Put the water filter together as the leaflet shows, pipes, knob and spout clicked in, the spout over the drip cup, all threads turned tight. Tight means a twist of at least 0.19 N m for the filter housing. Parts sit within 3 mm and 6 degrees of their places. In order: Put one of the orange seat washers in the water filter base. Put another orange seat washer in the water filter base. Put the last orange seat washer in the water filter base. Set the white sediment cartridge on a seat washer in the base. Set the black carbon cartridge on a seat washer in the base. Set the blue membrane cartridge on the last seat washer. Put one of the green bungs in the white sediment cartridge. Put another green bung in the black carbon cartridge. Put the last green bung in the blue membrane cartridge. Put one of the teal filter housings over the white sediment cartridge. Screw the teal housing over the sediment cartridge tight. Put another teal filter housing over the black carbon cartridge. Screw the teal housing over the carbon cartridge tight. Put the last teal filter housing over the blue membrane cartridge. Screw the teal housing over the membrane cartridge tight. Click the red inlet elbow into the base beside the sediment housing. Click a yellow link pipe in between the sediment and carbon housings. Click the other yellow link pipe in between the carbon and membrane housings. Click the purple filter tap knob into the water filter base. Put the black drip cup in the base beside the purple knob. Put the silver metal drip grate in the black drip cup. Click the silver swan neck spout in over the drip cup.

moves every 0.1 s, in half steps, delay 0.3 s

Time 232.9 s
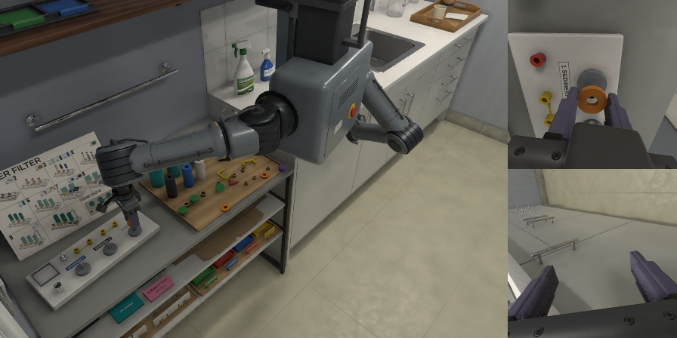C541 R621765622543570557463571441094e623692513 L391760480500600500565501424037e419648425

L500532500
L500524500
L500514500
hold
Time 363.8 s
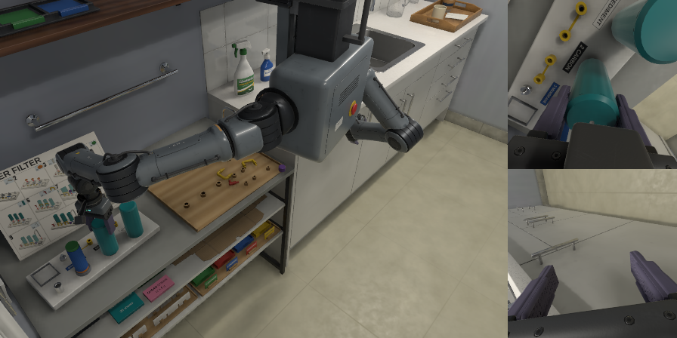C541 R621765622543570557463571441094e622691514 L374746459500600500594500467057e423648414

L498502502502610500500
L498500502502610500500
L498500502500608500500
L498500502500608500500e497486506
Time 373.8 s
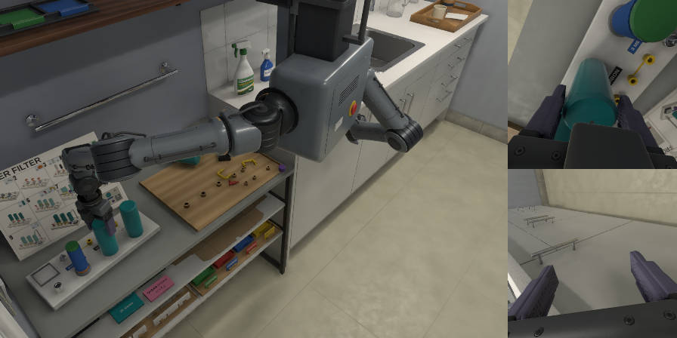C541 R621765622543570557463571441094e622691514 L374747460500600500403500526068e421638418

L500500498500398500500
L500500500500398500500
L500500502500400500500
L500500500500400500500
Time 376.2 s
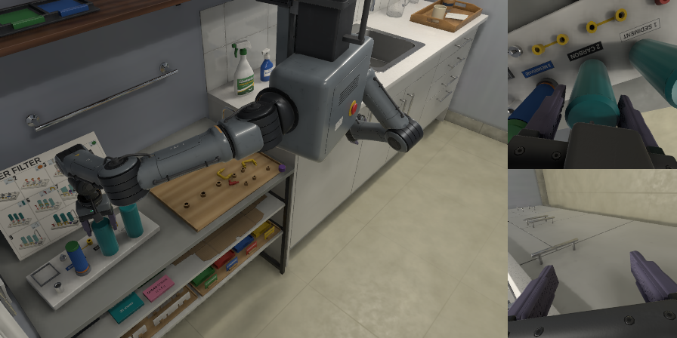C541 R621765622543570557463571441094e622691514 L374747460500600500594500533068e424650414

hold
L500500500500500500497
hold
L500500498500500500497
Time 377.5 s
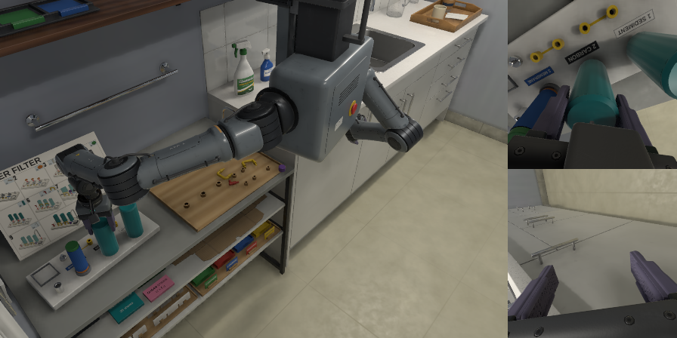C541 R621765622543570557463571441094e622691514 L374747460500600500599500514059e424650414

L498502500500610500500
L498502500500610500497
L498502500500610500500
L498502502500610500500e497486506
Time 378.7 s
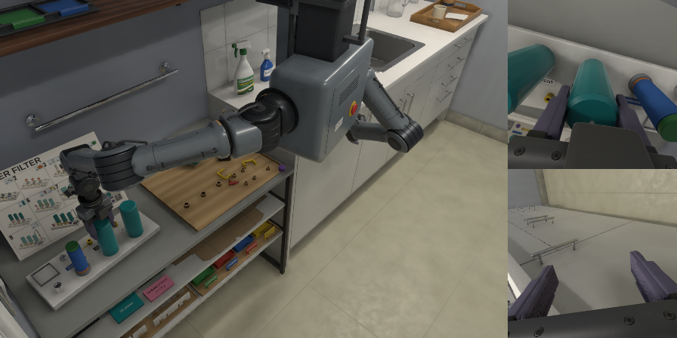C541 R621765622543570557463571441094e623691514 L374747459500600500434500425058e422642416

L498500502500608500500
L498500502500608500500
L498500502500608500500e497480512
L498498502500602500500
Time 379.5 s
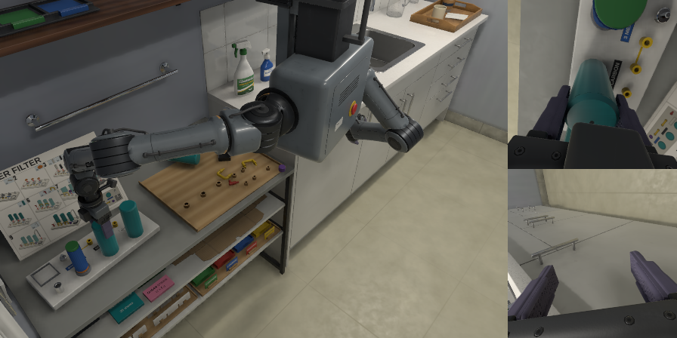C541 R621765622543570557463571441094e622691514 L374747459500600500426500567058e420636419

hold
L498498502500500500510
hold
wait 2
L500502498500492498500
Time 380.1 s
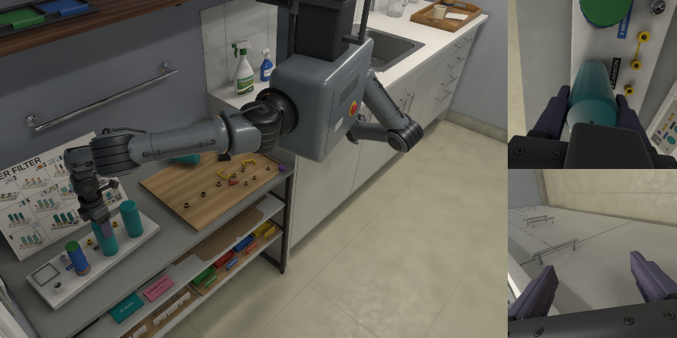C541 R621765622543570557463571441094e622691514 L374747459500600500429500570058e420635419

L502502498500454498500
L502500500500412500500
L500500500500394500500
L500500498500392500500
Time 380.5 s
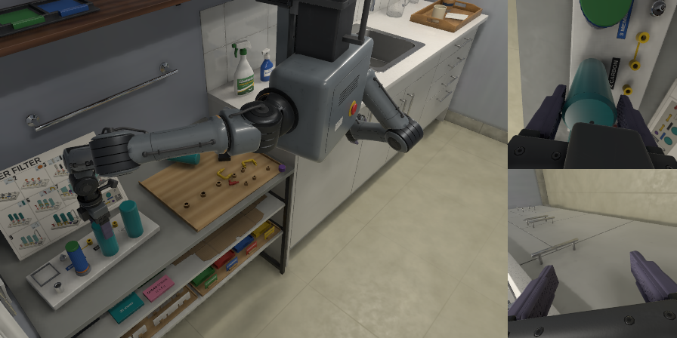C541 R621765622543570557463571441094e622691514 L373747460500600500424500565068e420636420

L498500500500392500500
L500500500500392500500e500510496
L500500500500392500500
L500500500500390500500
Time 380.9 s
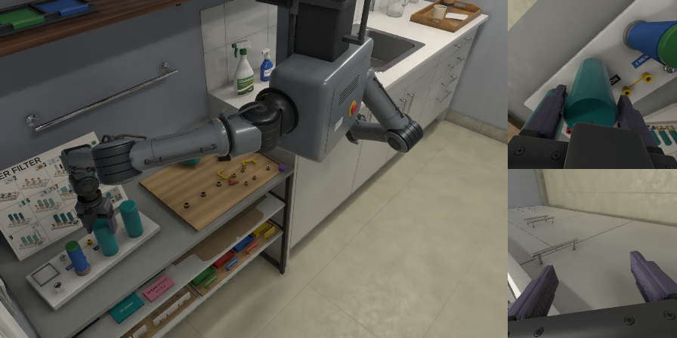C541 R621765622543570557463571441094e622691514 L374747460500600500400500492068e421639418

L502500500500390500500
L500500500500392500500
L500500500500392500500
L500500500500392500500e502508498
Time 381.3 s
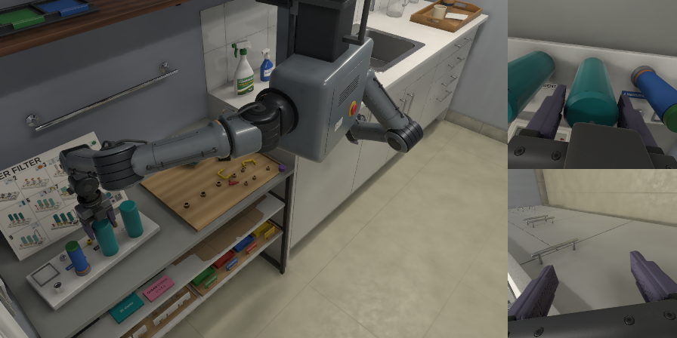C541 R621765622543570557463571441094e623691514 L374747460500600500439500421068e422642416

L500500500500392500500
L500500500500390500500
L500502500500390498500
L500500500500392500500
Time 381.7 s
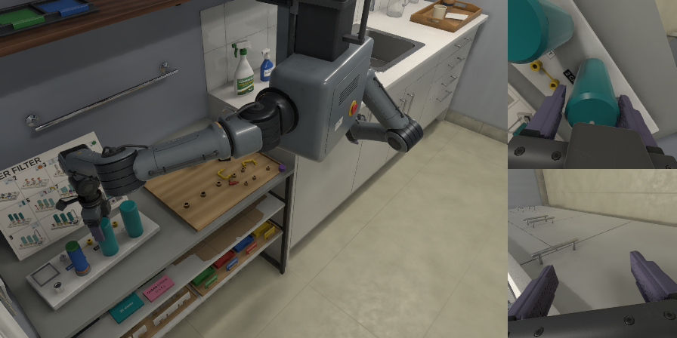C541 R621765622543570557463571441094e622691514 L374747460500600500516500401068e422645415

L500500502500392500500
L500500500500392500500e502506498
L500500500500392500500
L500498500500392500500
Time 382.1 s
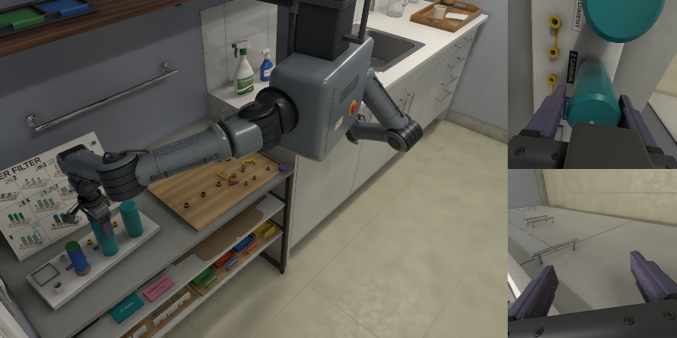C541 R621765622543570557463571441094e622691514 L374747460500600500584500446068e423648414

L500500500500392498500
L500502500500398498500
L500500500500436500500
L500500500
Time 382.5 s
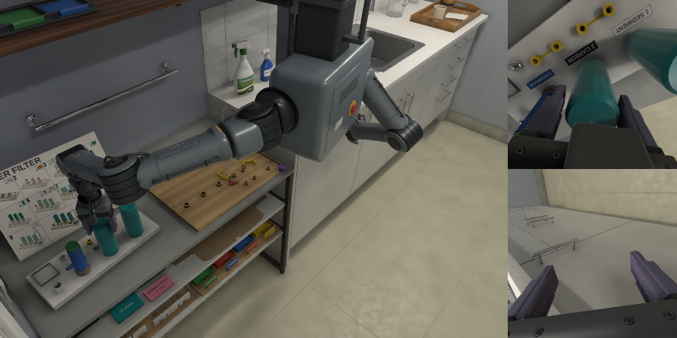C541 R621765622543570557463571441094e622691514 L374747460500600500597500524068e424650414

L500500500500498500500
L500500500500500500497
hold
hold
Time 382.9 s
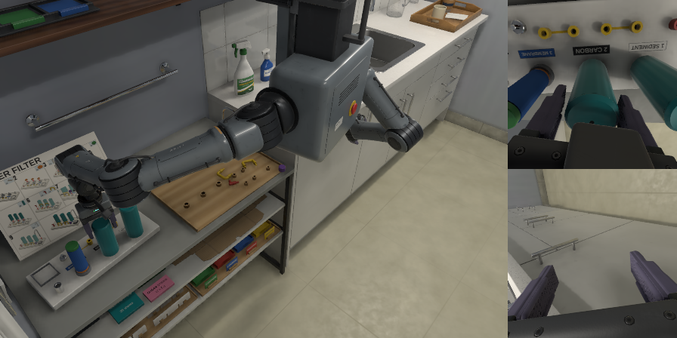C541 R621765622543570557463571441094e622691514 L374747460500600500581500559068e424652414

hold
L500500500500500500497
hold
L500500500500500500497
hold
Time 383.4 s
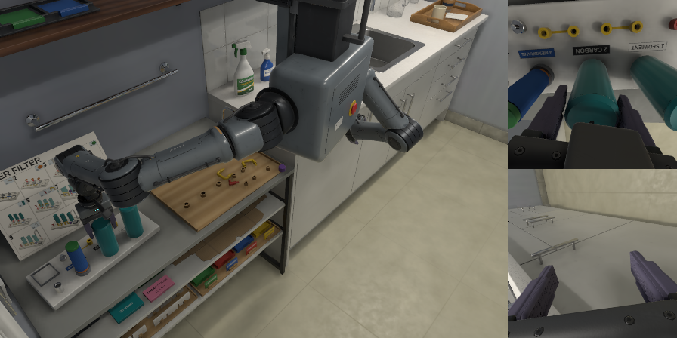C541 R621765622543570557463571441094e622691514 L374747460500600500581500559062e424652414

L498500500500500500497
hold
L498500500500502500497
L498502500500516500500
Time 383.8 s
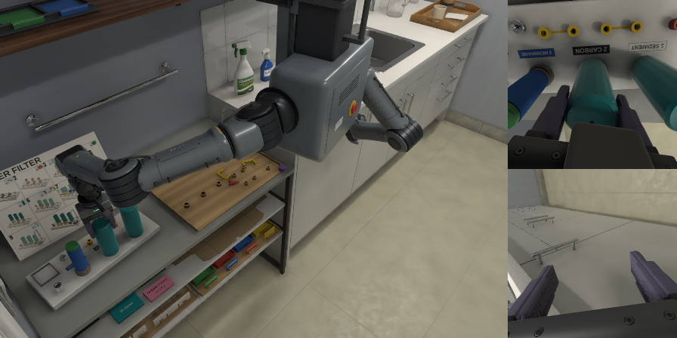C541 R621765622543570557463571441094e622691514 L374747460500600500581500559059e424652414

L498504500500534500500e498494502
L498504500500566500500
L498504500500594500500
L498504500500606500500
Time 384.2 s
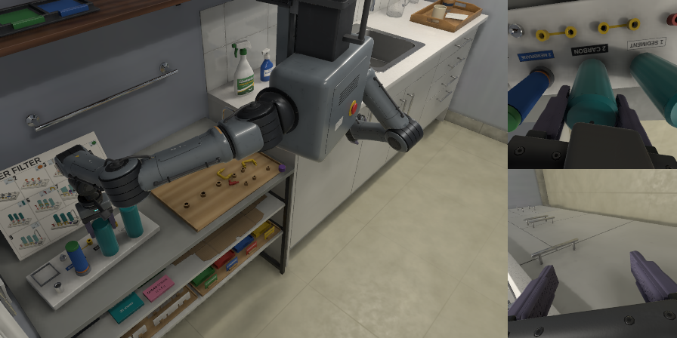C541 R621765622543570557463571441094e622691514 L374747460500600500585500552058e424652414

L498504500500610500500e496486504
L498502500500610500500
L498502500500610500500
L496502500500610500500
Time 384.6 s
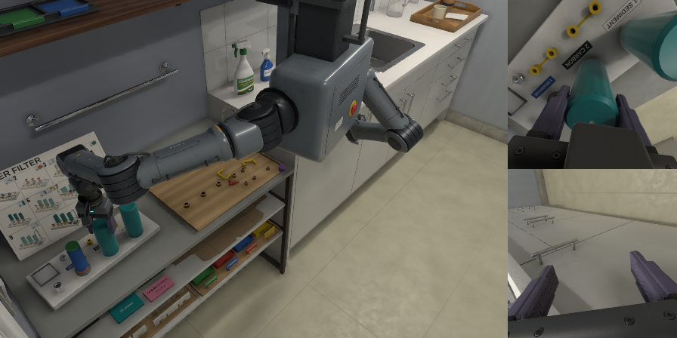C541 R621765622543570557463571441094e622691514 L374747460500600500599500486058e423650414

L496502500500610500500
L496502502500610500500e495482508
L496502502500610500500
L496502502500610500500
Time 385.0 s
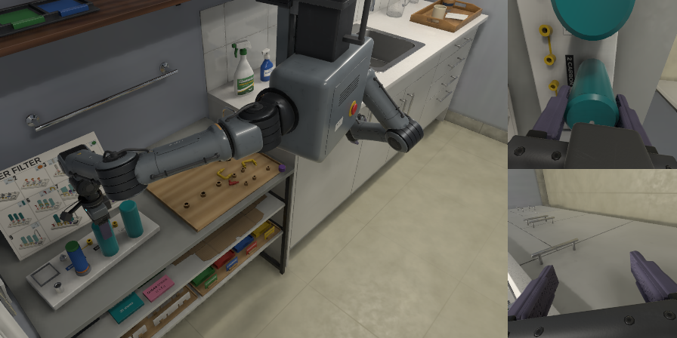C541 R621765622543570557463571441094e622691514 L374747459500600500557500418058e423647415

L498502502500608500500
L498502502500610500497
L498500502500610500500
L498500502500610500500
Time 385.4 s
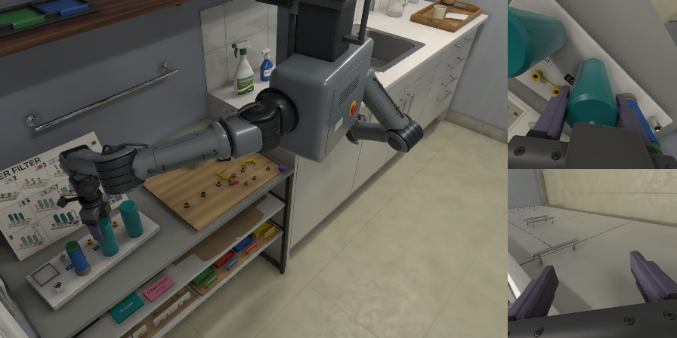C541 R621765622543570557463571440094e622691514 L374747459500600500489500401058e422644415

L498500502500610500500e493484511
L498500502500610500500
L498500502500608500500
L498500502500608500500
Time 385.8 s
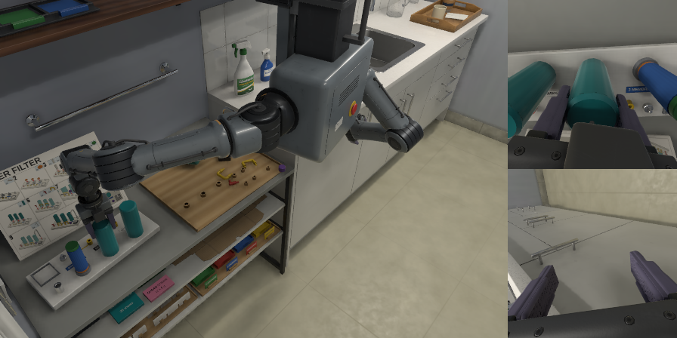C541 R621765622543570557463571441094e622691514 L374748459500600500414500449058e421642416

L498500502500602500500
L498500502500564500500
L498500502500524500500
L498500502500506500497
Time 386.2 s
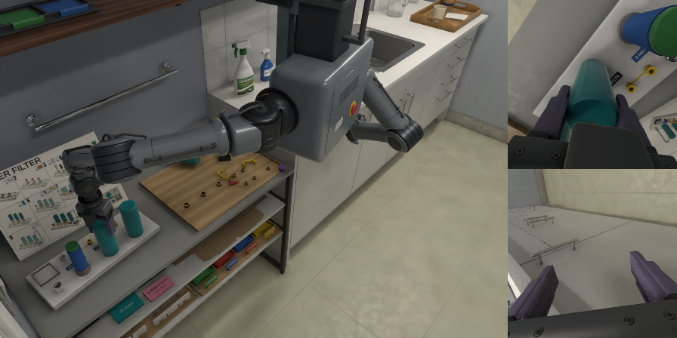C541 R621765622543570557463571441094e622691514 L374748459500600500404500527058e421639418

hold
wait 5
L498500502500518500500e497490506
L498502502500534500500
L498502502500540500500
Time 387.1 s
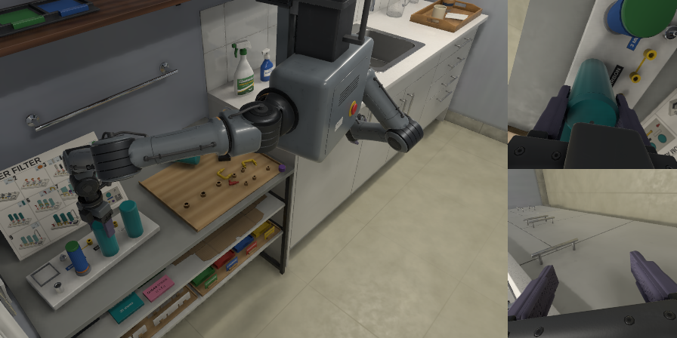C541 R621765622543570557463571441094e622691514 L374748459500600500410500544057e421638419

L498502500500542500500
L498500502502530500500
L500500504500514500507
L500500504500508500500
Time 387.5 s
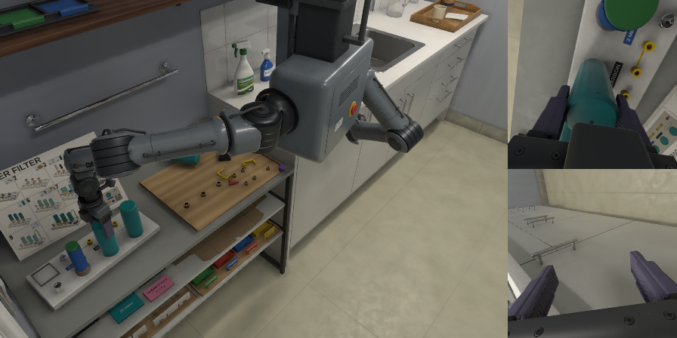C541 R621765622543570557463571440094e623691514 L374748459500600500420500559058e420636419

hold
L498500502500500500507
hold
hold
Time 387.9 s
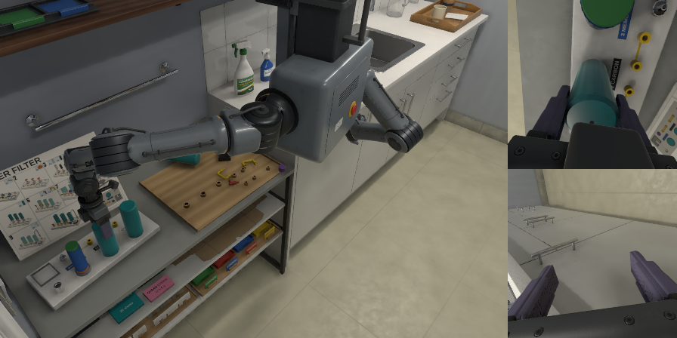C541 R621765622543570557463571440094e623691514 L374748459500600500428500570058e420636420

L498500502500500500510
hold
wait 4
L502502498500482500500
L500500500500450500500
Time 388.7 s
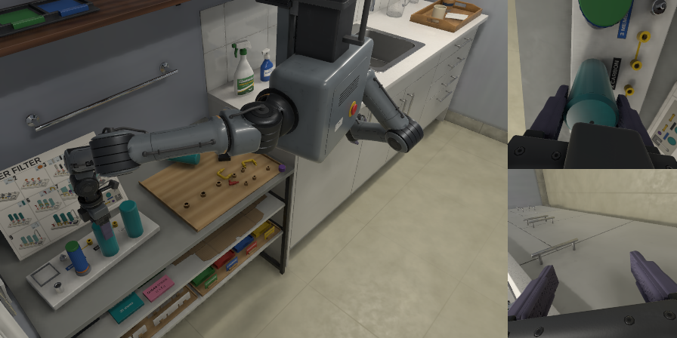C541 R621765622543570557463571441094e623691514 L374748460500600500429500570067e420636420

L500500500500428500500
L500500500500420500500
L500500498500438500500
L500500498500472500500
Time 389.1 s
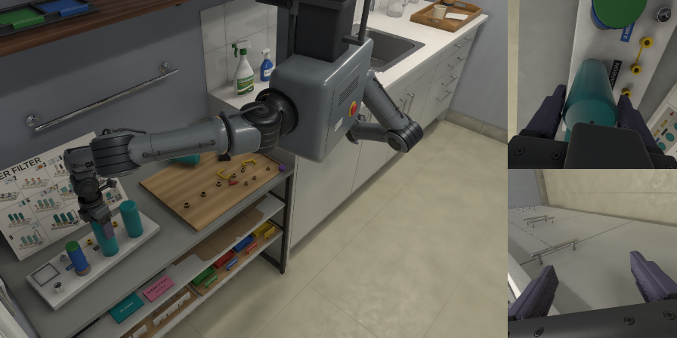C541 R621765622543570557463571441094e623691514 L374748460500600500417500556068e420637420

L500500500500494500500
hold
L500500502500500500496
hold
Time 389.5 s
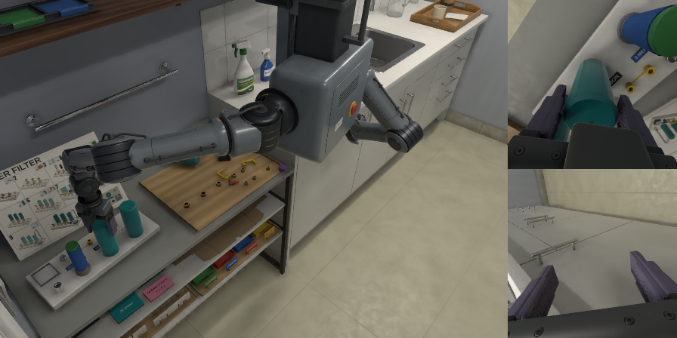C541 R621765622543570557463571441094e623691514 L374748459500600500401500517068e421639418

L500500500
hold
L500500500500500500496
hold
L500500500500500500496
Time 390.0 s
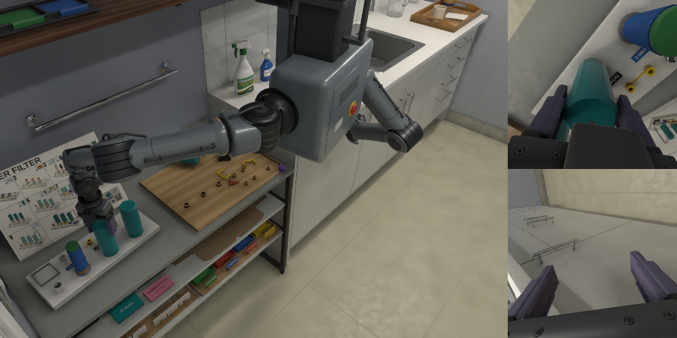C541 R621765622543570557463571441094e623691514 L374748460500600500401500516064e421639418

hold
L498500500500502500496
hold
L498500500500508500500
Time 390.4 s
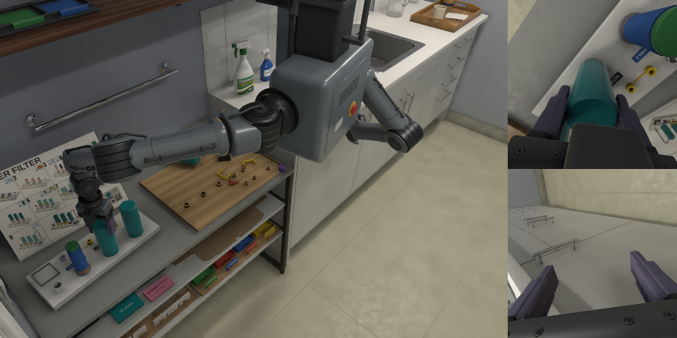C541 R621765622543570557463571441094e623691514 L374748460500600500401500516059e421639418

L498500500500524500500
L498500500500538500500
L498500502502552500500
L498500502502544500500
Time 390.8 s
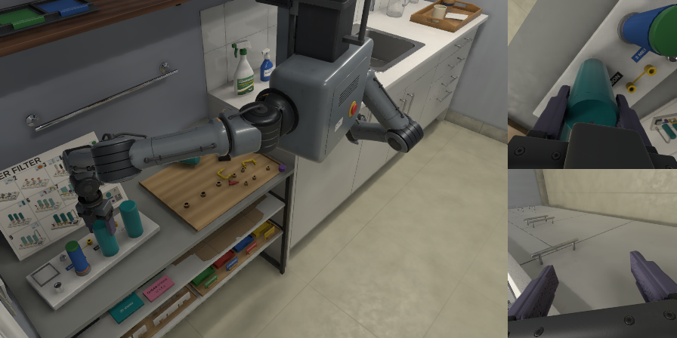C541 R621765622543570557463571441094e623691514 L374748459500600500402500519058e421639418

L498500502500520500500
L498500502500508500496
L498500502500504500500
hold
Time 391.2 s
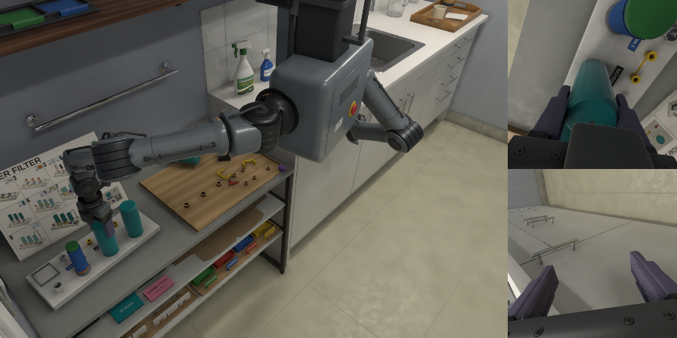C541 R621765622543570557463571440094e623691514 L374748459500600500409500542057e421638418

hold
hold
hold
hold
L498500502500502500517
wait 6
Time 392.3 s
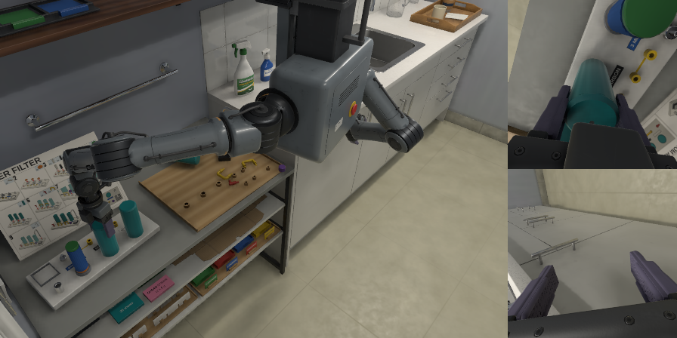C541 R621765622543570557463571441094e623691514 L374748459500600500410500544059e421638419

hold
hold
hold
L500474500502498500500
L500444502502494502500
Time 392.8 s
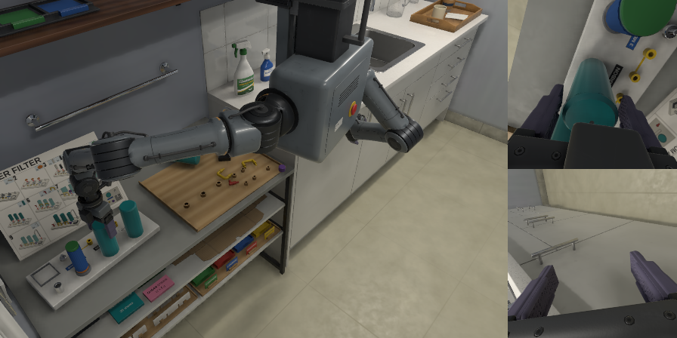C541 R621765622543570557463571441094e623691514 L374748460500600500411500545074e420638419

L503422512504486504500e514464469
L512414525508478503500e516462471
L522432548510474503500e510478481
L530460568510470503500
